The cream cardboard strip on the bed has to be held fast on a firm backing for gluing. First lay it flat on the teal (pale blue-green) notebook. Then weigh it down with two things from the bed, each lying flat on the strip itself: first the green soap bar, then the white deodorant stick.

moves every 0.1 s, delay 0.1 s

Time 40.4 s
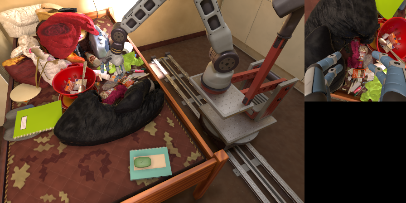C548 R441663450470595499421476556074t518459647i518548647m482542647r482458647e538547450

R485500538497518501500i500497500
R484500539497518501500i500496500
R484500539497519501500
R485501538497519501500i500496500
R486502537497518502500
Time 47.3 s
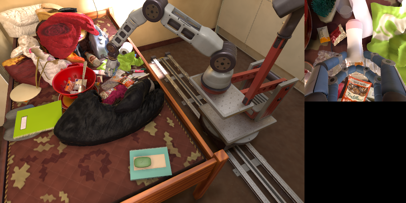C548 R424714513476597509537500593037t519474647i518527647m482507641r482495641e503589483

R502489502
R501493501
hold
hold
R500499500
R500496500
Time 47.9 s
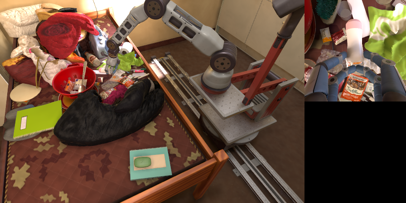C548 R425710514476597509537500593037t519474647i518527647m482507641r482495641e505585483

R500491500
R501482499
R501473498501498500500
R503463495502494500500
R504456492502491500500
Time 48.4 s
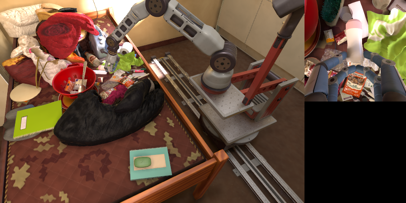C548 R425703513476597510536500593037t519474647i518527647m482507641r482495641e508581482

R506450489502489501500
R507448487503487501500
R510449481503485500500
R514454475503484499500
R518463467503484499500
